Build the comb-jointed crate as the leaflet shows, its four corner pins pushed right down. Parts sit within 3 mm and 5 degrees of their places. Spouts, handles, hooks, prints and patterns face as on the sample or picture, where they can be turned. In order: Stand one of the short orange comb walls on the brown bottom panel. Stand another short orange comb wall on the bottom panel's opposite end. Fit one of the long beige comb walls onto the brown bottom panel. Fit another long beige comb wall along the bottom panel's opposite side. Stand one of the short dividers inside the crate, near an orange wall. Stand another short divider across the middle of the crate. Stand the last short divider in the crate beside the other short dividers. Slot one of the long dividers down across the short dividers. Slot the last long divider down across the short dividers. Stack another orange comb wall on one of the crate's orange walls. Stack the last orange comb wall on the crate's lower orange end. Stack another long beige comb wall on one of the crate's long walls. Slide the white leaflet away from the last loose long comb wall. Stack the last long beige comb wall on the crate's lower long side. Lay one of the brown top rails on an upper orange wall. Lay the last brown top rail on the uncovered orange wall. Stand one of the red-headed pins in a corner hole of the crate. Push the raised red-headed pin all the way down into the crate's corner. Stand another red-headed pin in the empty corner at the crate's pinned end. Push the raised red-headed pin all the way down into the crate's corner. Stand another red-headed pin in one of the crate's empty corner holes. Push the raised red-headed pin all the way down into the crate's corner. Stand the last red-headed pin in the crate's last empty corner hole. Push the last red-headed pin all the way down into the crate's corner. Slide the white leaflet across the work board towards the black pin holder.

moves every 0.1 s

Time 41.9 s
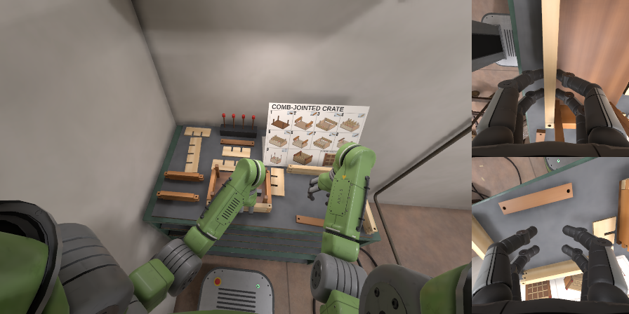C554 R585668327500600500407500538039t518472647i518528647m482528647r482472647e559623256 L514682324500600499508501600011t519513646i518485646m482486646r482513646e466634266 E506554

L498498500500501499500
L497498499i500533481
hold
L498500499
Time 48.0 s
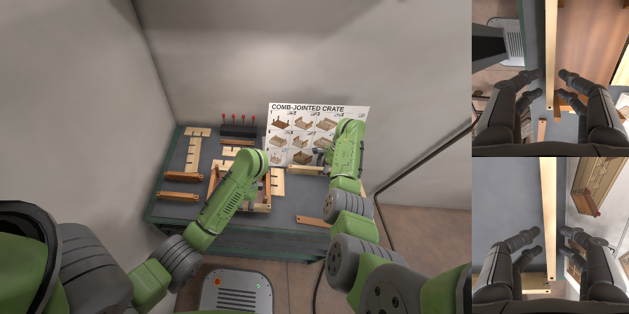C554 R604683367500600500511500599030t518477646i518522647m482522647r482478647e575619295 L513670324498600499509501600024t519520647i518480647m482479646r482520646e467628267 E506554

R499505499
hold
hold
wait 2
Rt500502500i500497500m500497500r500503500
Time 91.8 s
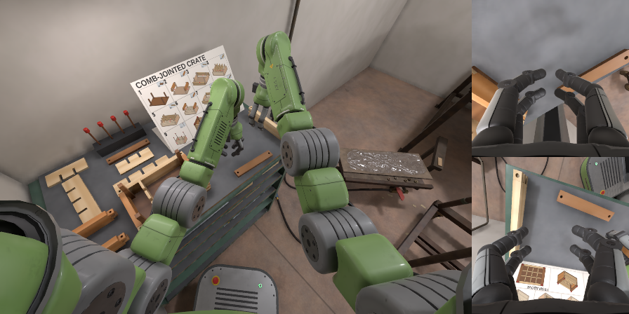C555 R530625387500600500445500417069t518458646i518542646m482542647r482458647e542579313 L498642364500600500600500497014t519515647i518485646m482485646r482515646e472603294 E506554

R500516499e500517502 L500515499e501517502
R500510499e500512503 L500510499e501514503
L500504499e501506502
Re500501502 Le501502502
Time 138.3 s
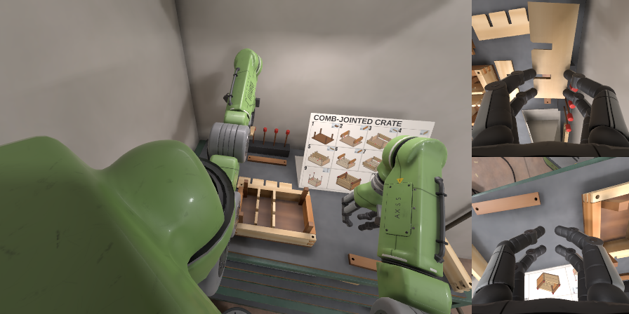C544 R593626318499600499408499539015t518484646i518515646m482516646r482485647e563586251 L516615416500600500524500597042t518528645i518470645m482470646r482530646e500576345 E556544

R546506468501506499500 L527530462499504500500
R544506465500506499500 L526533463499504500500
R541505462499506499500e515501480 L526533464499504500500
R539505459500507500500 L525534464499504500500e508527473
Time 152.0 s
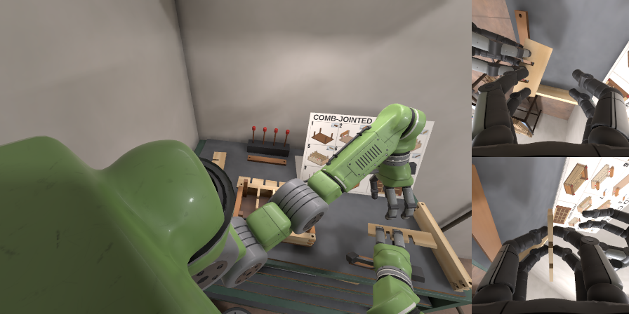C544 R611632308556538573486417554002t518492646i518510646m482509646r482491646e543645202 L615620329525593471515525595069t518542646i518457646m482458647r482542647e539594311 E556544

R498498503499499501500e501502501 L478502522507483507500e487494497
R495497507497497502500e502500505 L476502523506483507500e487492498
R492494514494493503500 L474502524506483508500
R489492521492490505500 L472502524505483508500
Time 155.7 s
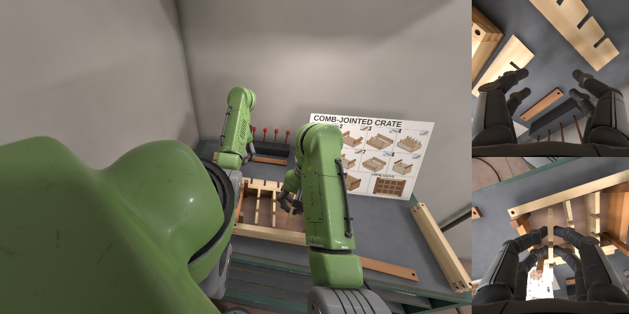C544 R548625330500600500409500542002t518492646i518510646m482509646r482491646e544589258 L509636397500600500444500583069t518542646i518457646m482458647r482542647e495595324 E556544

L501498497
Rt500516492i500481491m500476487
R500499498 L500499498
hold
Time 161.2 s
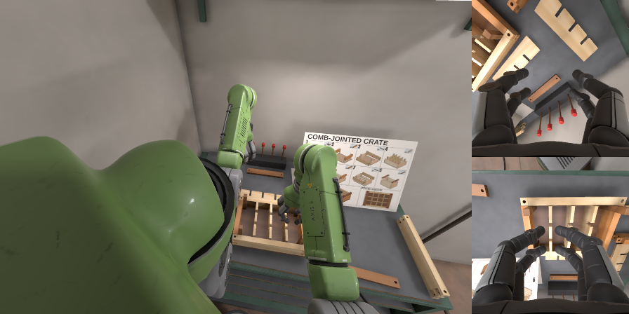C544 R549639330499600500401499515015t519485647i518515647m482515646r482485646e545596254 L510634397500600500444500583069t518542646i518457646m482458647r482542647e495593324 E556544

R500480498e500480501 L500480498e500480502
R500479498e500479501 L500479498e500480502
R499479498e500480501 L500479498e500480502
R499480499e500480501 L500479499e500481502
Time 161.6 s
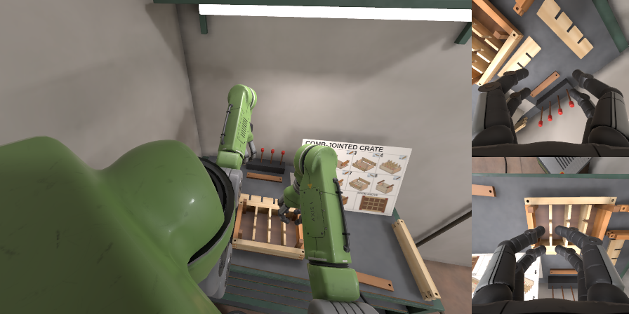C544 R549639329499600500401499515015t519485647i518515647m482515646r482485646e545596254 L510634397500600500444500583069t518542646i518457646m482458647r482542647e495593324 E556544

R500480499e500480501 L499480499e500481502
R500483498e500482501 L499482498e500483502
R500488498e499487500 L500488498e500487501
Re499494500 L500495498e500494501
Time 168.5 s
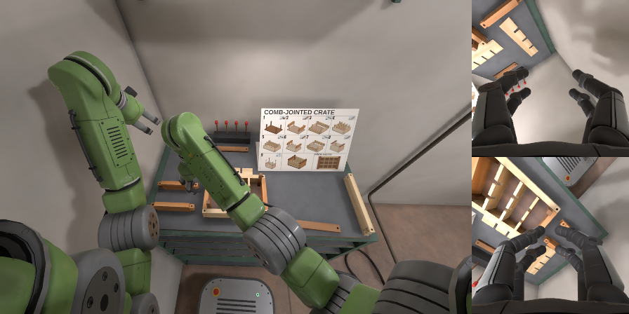C553 R473640333500600501424500435015t519485647i518515647m482515646r482485646e523599277 L430596366488582556418460541069t518542646i518457646m482458647r482542647e448604283 E503553

hold
hold
hold
hold
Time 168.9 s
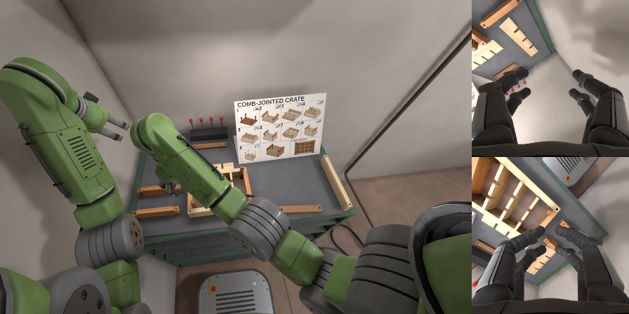C554 R458640327500600501435500424015t519485647i518515647m482515646r482485646e516599280 L409596353480582553412460528069t518542646i518457646m482458647r482542647e441603274 E494554

hold
hold
R506499503500501500500 L502504500499499500500t500502500i500499500m500498500r500502500
R511500508 L503511501498497499500
R518500515500503500500 L505522503496495498500
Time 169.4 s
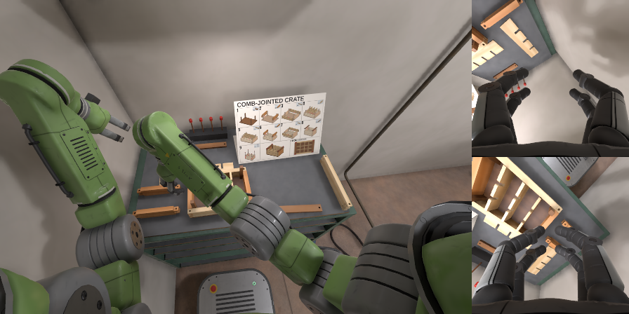C554 R459640329500600501434500425015t519485647i518515647m482515646r482485646e517599281 L410598354479583552412461526071t518544646i518457646m482457647r482543647e441604274 E494554

R525500521500504500500 L507531505494494497500i500499500
R533500528500505500500 L508541507492492497500
R536500532500505500500 L509547507491490496500
R534499530500505500500 L509550507491489495500
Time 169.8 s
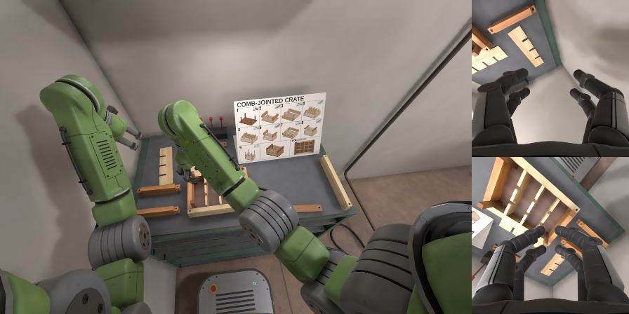C554 R472640340500600500429500429015t519485647i518515647m482515646r482485646e522599284 L412615356478589540407468520072t518544646i518456646m482456647r482544647e443609275 E494554

R529499525500505500500 L509549508492490495500
R521500517500504500500 L508549507492490494500
R514500510 L508549507492490494500
R507499504500501499500 L508549507492490493500
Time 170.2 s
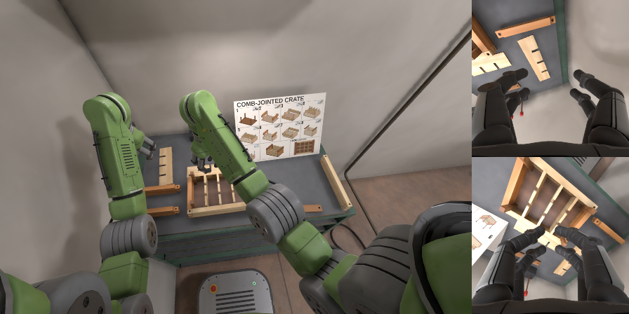C554 R480640348499600500426499433015t519485647i518515647m482515646r482485646e525598288 L415634359480594527403477510072t518544646i518456646m482456647r482544647e444615278 E494554

R502499500 L508549507493490493500
L508549508493489493500
L508549508493489493500
L508549508494490493500
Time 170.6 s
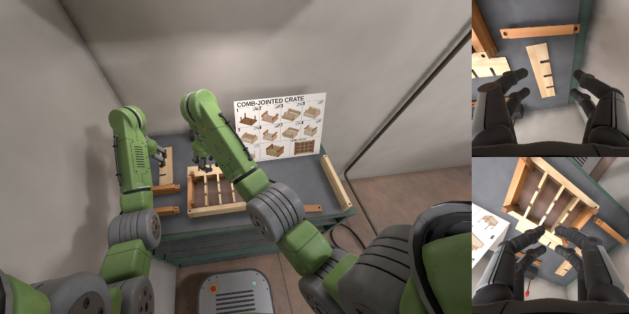C554 R481640349500600500425500433015t519485647i518515647m482515646r482485646e525598288 L418656362487598512401487497072t518544646i518456646m482456647r482544647e443620284 E494554

L508549507494490493500
L507543506495491493500
L506535505497493494500
L504525503498495496500
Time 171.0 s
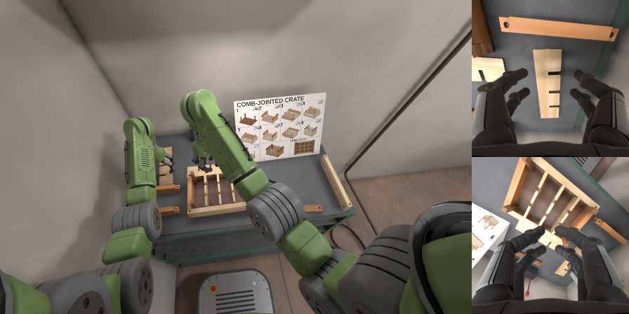C554 R481640348500600500425500433015t519485647i518515647m482515646r482485646e525598288 L421678365497600501402498483072t518544646i518456646m482456647r482544647e442622289 E494554

L503516501499496497500
L502506500
hold
hold
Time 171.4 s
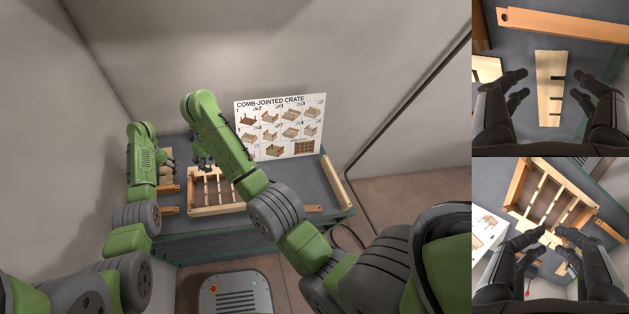C554 R481640348500600500425500433015t519485647i518515647m482515646r482485646e525598288 L422682366500600500402500479072t518544646i518456646m482456647r482544647e441622291 E494554

hold
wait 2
L500499499
hold
hold
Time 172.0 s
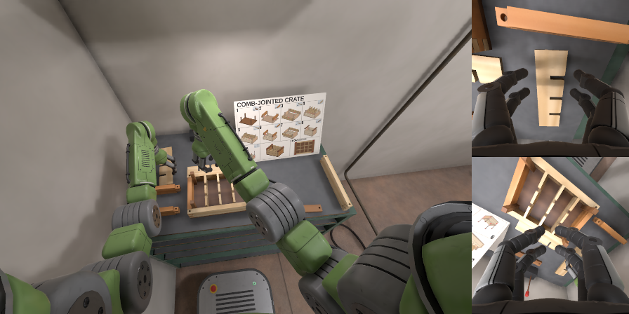C554 R481640348500600500425500433015t519485647i518515647m482515646r482485646e525598288 L422682366500600500402500479072t518544646i518456646m482456647r482544647e441622291 E494554

hold
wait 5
L501504499
L501509499
L501514499
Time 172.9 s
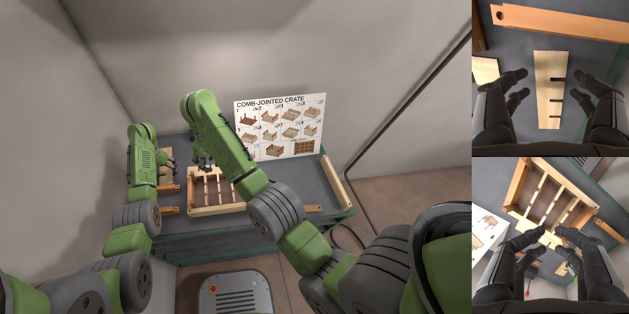C554 R481640348500600500425500433015t519485647i518515647m482515646r482485646e525598288 L422685366500600500402500479072t518544646i518456646m482456647r482544647e441623291 E494554

L501516500
L501514499
L501509500
L501504499
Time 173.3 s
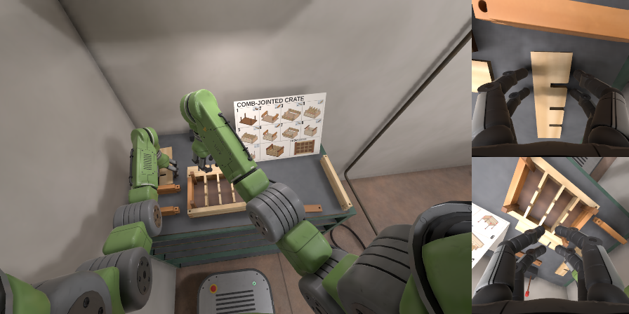C554 R481640348500600500425500433015t519485647i518515647m482515646r482485646e525598288 L422690367500600500402500479072t518544646i518456646m482456647r482544647e441624291 E494554

hold
hold
Lt500495500i500505500m500505500r500495500
hold
Lt500495500i500505500
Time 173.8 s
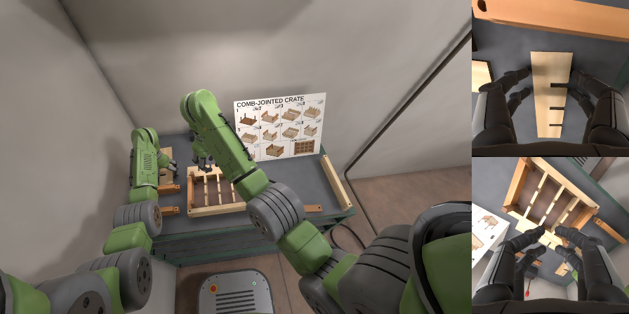C554 R481640348500600500425500433015t519485647i518515647m482515646r482485646e525598288 L422690367500600500402500479067t518542646i518458646m482457647r482543647e441624291 E494554

Lt500495500i500505500m500505500r500495500
Lt500495500i500505500m500505500r500495500
Lt500495500i500505500m500505500r500495500
Lt500501500i500501500m500505500r500495500
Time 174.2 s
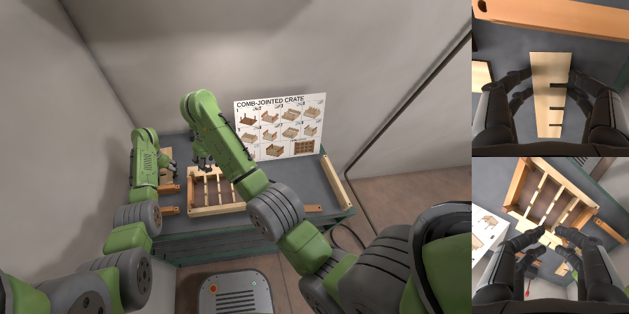C554 R481640348500600500425500433015t519485647i518515647m482515646r482485646e525598288 L422690367500600500402500479057t518536647i518463647m482462647r482539647e441624291 E494554

Lt500501500m500505500r500495500
Lm500501500r500495500
Lr500495500
Lt500495499i500508499m500508499r500492499
Lt500484497i500522495m500523495r500478495
Lt500475494i500535490m500536489r500465489
Lt500474493i500536488m500537487r500462487
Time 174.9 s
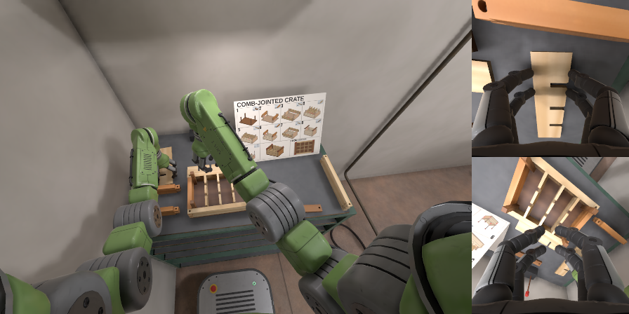C554 R481640348500600500425500433015t519485647i518515647m482515646r482485646e525598288 L422690367500600500402500479053t518535646i518466646m482466646r482535646e441624291 E494554

hold
Lt500478493i500533488m500534487r500464487
hold
hold
R500500500501498499500t500496500i500504500m500504500r500496500 L501498497
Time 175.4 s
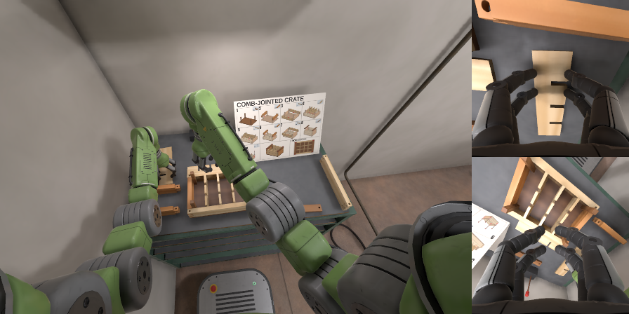C554 R481640349500600500426500433015t519484647i518515647m482515646r482485646e525598288 L422689367500600501402500479042t518529645i518471646m482471646r482532646e441623292 E494554

R500500500501496498500 L502490497500502499500
R499500500501493495500 L504478499502506498500
R498499500502490493500 L508470498504510497500
R497499500504487492500 L512472496505513496500
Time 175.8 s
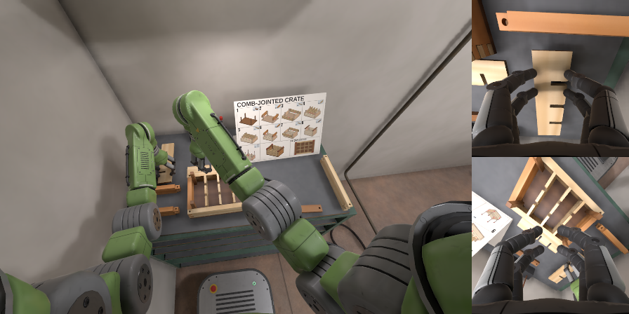C554 R480641349508600503434507425022t519481647i518519647m482519646r482481646e523596288 L424680366503600504401504489042t518529645i518471646m482471646r482531646e441623289 E494554

R497500500505485491500 L514477496506516496500
R498501501505484491500 L514480497506517495500
R497501502506484491500 L514482498506517494500
R497501502506484492500 L514484499506518493500
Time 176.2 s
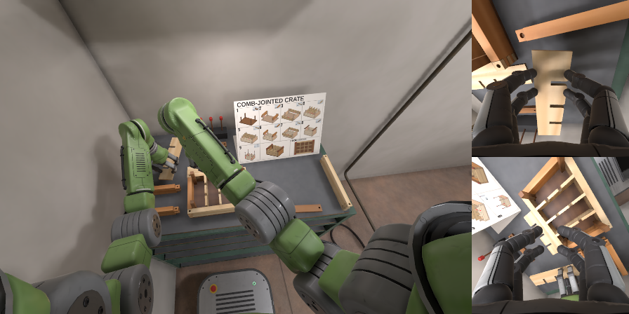C554 R479641351519597514455521413022t519481647i518519647m482519646r482481646e519595287 L430672366513599511402511515042t518529645i518471646m482471646r482531646e442624285 E494554

R497501501507484492500 L515484498505518493500
R498501501507484492500 L515485497504517493500
R498500501508485492500 L514485497504517493500
R498501501508485493500e501504489 L514486497504517492500e498497503
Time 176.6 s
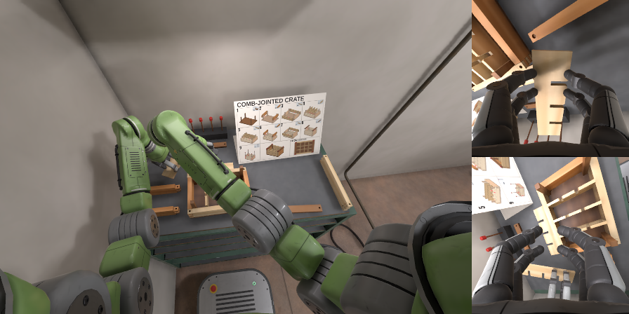C554 R478641352526592529479534408022t519481647i518519647m482519646r482481646e518596283 L436666365526596512411519541042t518529645i518471646m482471646r482531646e441623284 E494554

R497501501509484494500 L514486498503517492500
R498501501509484494500 L515486498503517492500
R498500501509485494500 L515486499502517491500
R499501501510485495500 L515486498501518491500
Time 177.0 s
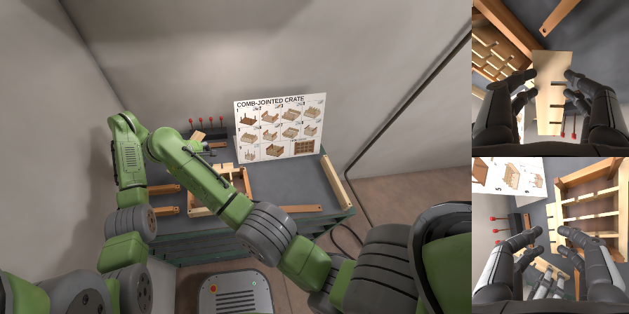C554 R476642354525585546504547412023t519481647i518519647m482519646r482481646e520600277 L443661364541591507427528562042t518529645i518471646m482471646r482531646e440620287 E494554

R498502501510484496500e510521486 L514485498501518492500e496481513
R499502501510484496500 L514486498501517492500
R499501500510484497500 L514486499501517492500
R499501500510485497500 L513487499500515492500
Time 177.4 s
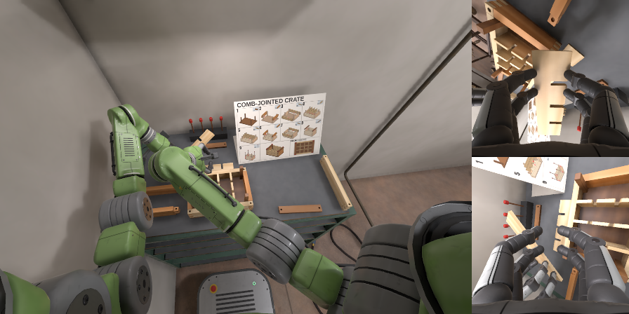C554 R475643355518577561524556421023t519481647i518519647m482519646r482481646e525608271 L448656364550586497446534577042t518529645i518471646m482471646r482531646e438613292 E494554

R499501501511485498500 L512489499499513493500
R498501502511484499500 L509492498499510495500
R499502502511484499500 L506494498500506497500
R499501501511484500500
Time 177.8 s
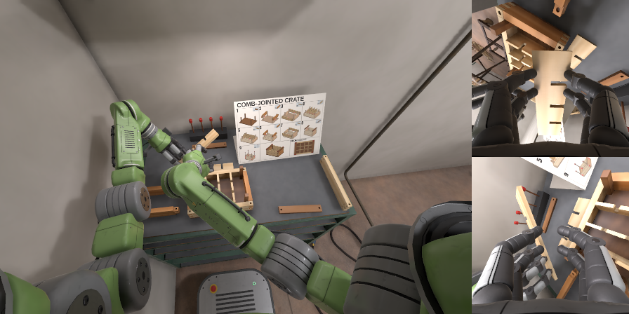C554 R473643356505566575542566438023t519481647i518519647m482519646r482481646e533614265 L451653363556582488461538584042t518529645i518471646m482471646r482531646e438608296 E494554

R500501501511484500500 L501498499500501500500
R500501501511484501500
R499502502511485502500 L501499499
R499502503511485502500
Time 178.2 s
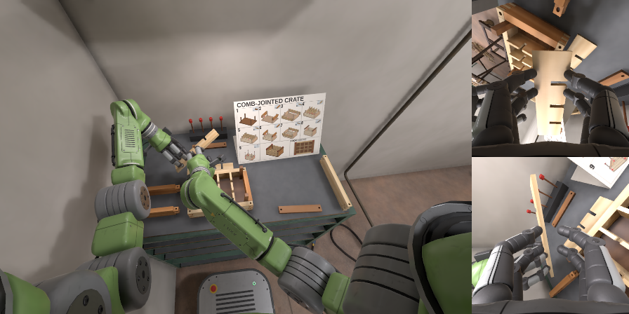C554 R472644358483552584554576463023t519481647i518519647m482519646r482481646e542619259 L451652364556582488462539584042t518529645i518471646m482471646r482531646e437607297 E494554

R499502503511484503500
R499501502510485503500
R500501501508488503500
R500501500506491503500
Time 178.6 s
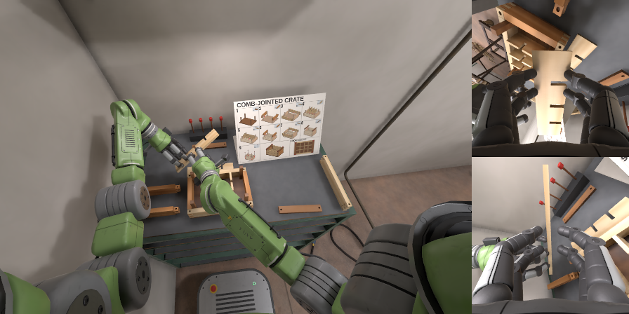C554 R471644359467542585556581482023t519481647i518519647m482519646r482481646e549623254 L451653364556582488462539584042t518529645i518471646m482471646r482531646e437607297 E494554

R500499500504494502500
hold
hold
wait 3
R500500498
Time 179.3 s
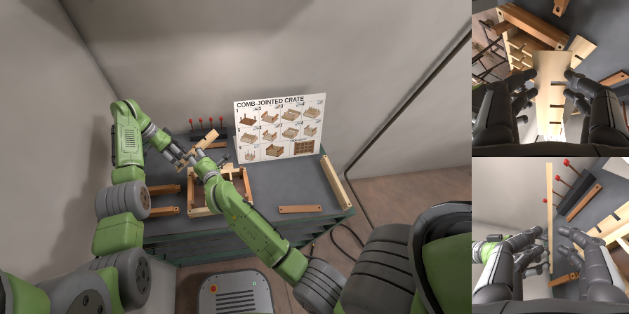C554 R470644359462538584556582488023t519481647i518519647m482519646r482481646e550623253 L451653364556582488462539584042t518529645i518471646m482471646r482531646e437607297 E494554

hold
hold
R500499499
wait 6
R498502502
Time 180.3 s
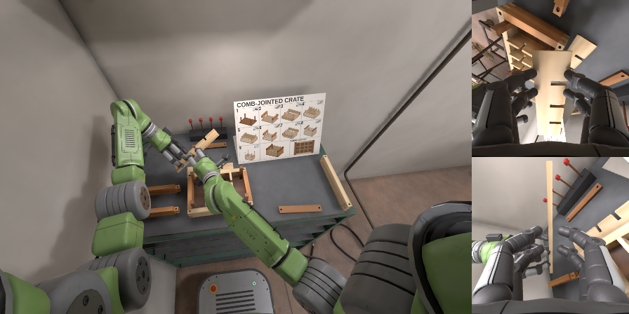C554 R470644359462538584556582488023t519481647i518519647m482519646r482481646e550623253 L451653364556582488462539584042t518529645i518471646m482471646r482531646e437607297 E494554

R496504506
R495505509
R495505511500500501500
R495505510
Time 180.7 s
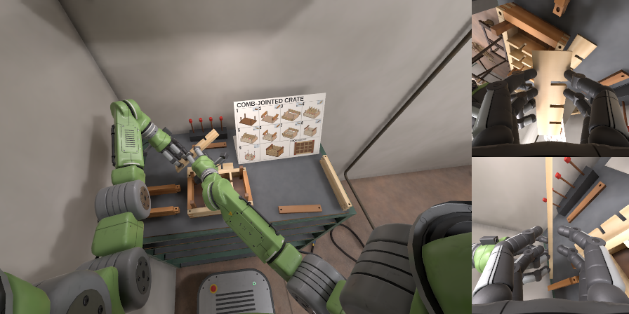C554 R468646363462538584555582488023t519481647i518519647m482519646r482481646e547624256 L451653364556582488462539584042t518529645i518471646m482471646r482531646e437607297 E494554

R497503507
R499501503
hold
hold
hold
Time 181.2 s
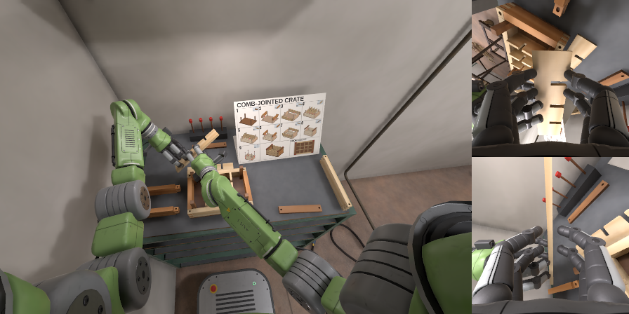C554 R467647365462538584555583488023t519481647i518519647m482519646r482481646e545624257 L451653363556582488462539584042t518529645i518471646m482471646r482531646e437607297 E494554

hold
Rt500506500i500494500m500495500r500505500
hold
Rt500506500i500494500r500505500
Rt500506500i500494500m500495500r500505500
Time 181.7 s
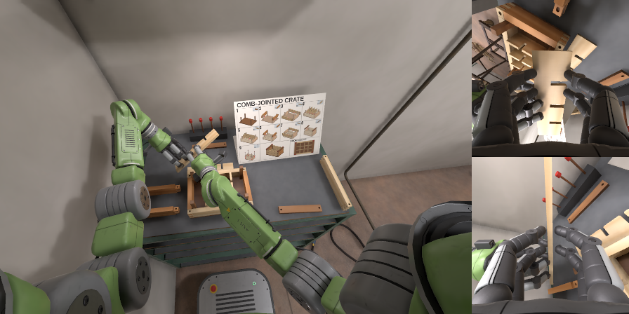C554 R467647365462538584555583488011t519487647i518514647m482515646r482485647e545624257 L451653363556582488462539584042t518529645i518471646m482471646r482531646e437607297 E494554

Rt500506500i500494500m500495500r500505500
Rt500506500i500494500m500495500r500505500
Rt500500499i500499499m500495500r500505500
Rt500503498i500496498m500499499r500501499
Rt500509496i500487495m500491496r500509496
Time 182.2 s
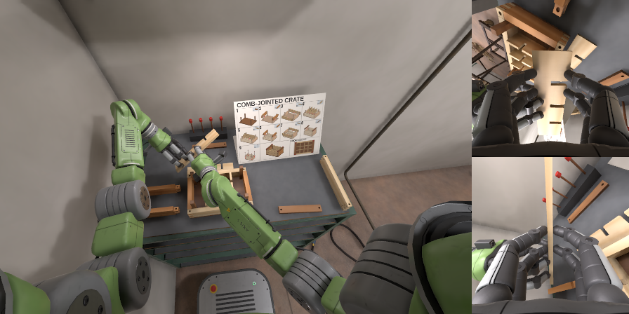C554 R467647365461538584555583488004t519490647i518510647m482511646r482490647e545624257 L451653363556582488462539584042t518529646i518471646m482471646r482531646e437607297 E494554

Rt500515493i500479490m500483491r500517491
Rt500518491i500475487m500477488r500523488
Rm500478489r500522489
Rm500479489r500521489
hold
Rt500517492
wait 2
Lt500481494i500530489m500531488r500468489
Lt500493498i500514496m500515496r500484496
Lt500508501i500495500m500495500r500503500
Lt500513501i500487500m500487500r500511500
Lt500516501i500485500m500485500r500513500
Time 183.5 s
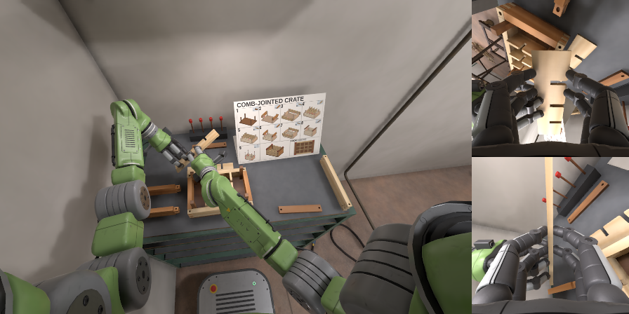C554 R467648365462538584555582488002t519492647i518510647m482509646r482491646e545624257 L451653363556582488462539584052t518535646i518467646m482467646r482534646e437607297 E494554

Lt500508500i500490500m500490500r500509500
Lt500502500i500497500m500497500r500503500
hold
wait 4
R501499497499501499500 L499497498
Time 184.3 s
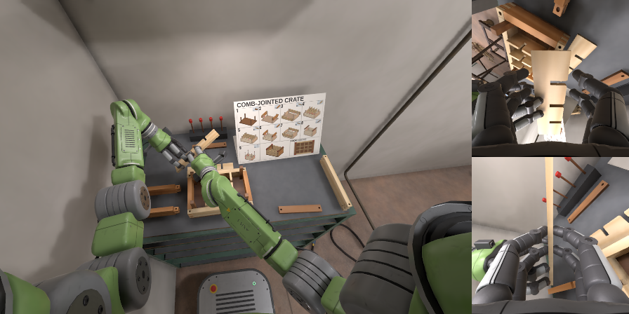C554 R467648365462538584555583488002t519492647i518510647m482509646r482491646e545624257 L451653363556582488462539584068t518542646i518458646m482458646r482542646e437607297 E494554

R503498495497503498500 L496495498
R505497493494505497500 L492493498
R506496491491507496500 L489491498
R507495488488509495500 L489490497
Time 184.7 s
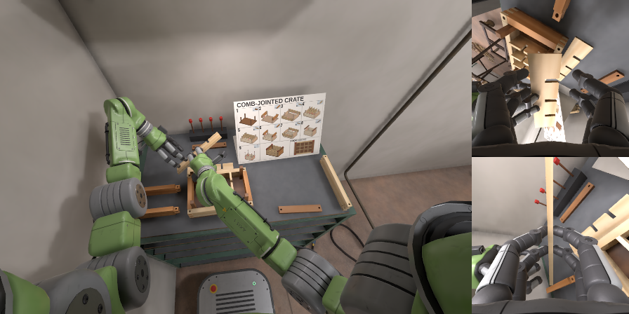C554 R469647362471549582558578475002t519492647i518510647m482509646r482491646e544622258 L447650363556582488462538584068t518542646i518458646m482458646r482542646e436605297 E494554

R508494486486510495500 L489490497
R509494486484511495500 L490494497501500502500
R509495486484511495500 L491497497501499504500
R509494487484511496500e484491512 L488499495501498507500
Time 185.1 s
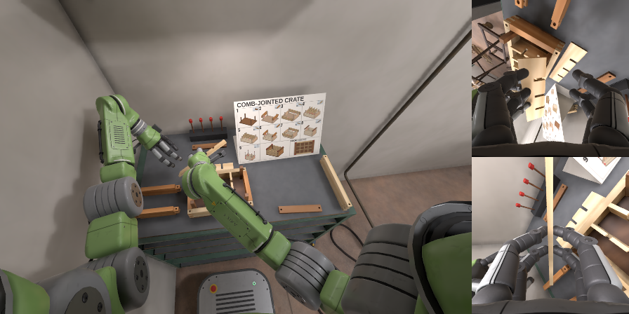C554 R473646356487568573557565450002t519492647i518510647m482509646r482491646e540616261 L443648362553584489459536584068t518542646i518458646m482458646r482542646e435602296 E494554

R509495487484511497500e483495514 L482499492502497510500
R509497486484511497500e484494514 L476499491502497514500
R510499486484511497500e485493514 L472500490502497516500
R510503487484511498500 L470500489502496517500
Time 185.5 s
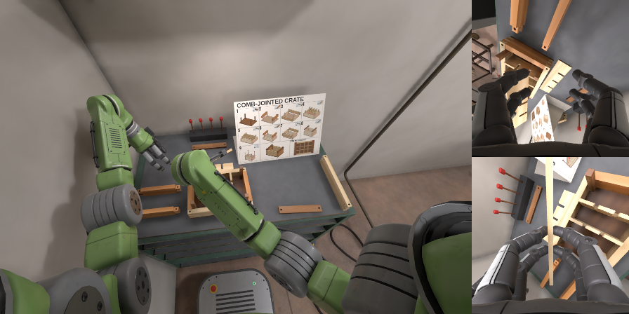C554 R477646350500583556549549428002t519492647i518510647m482509646r482491646e535615266 L431649359535593494449524583068t518542646i518458646m482458646r482542646e435603292 E494554

R510507488484511499500 L470500489502496517500
R510508488484511500500 L470500490502496517500
R510509487484511500500 L471500491502496517500
R511509487484511501500 L475500491501497515500
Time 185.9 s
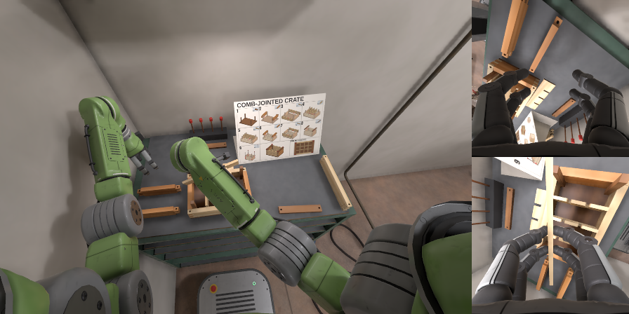C554 R480649346506592538538533414002t519492647i518510647m482509646r482491646e531611270 L419649356515599499441510580068t518542646i518458646m482458646r482542646e436605286 E494554

R511509487484511502500 L479500492501497512500
R511509488484511503500 L485500494501498509500
R510510488484510503500 L491500496500499506500
R510511489486509503500
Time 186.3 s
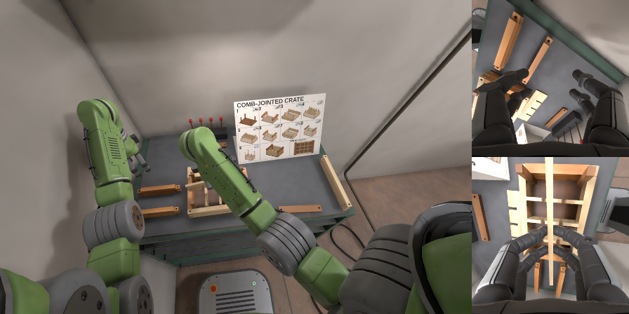C554 R485655339507599512521510403002t519492647i518510647m482509646r482491646e531608275 L411649354501600500438500578068t518542646i518458646m482458646r482542646e437607284 E494554

R509513490488508503500 Le502491498
R506514493492506502500 L501499499500500501500
R504513495496503501500
R503508497498501501500
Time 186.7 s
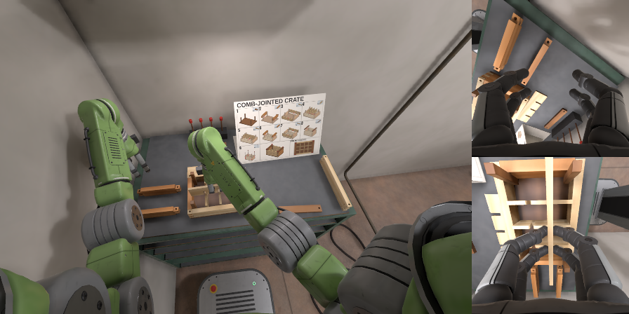C554 R487660336504600501514500401002t519492647i518510647m482509646r482491646e532609276 L411649354500600500438500578068t518542646i518458646m482458646r482542646e437606283 E494554

hold
hold
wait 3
R501500499
hold
